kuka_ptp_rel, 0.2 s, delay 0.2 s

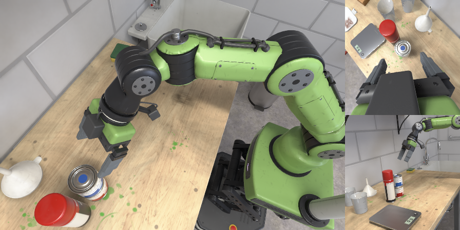R joints -15 41 10 60 -20 49 -19, 541 296 1146, 29 48 -83, 85 -52 0, 94. Torso joints 250. Camera 357 382 1578, 13 -50 -86, -92 -38 8

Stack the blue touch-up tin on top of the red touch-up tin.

PTP_REL {A1 0.02, A2 -0.06, A3 -0.01, A4 0.08, A5 -0.02, A6 -0.04, A7 0.00}
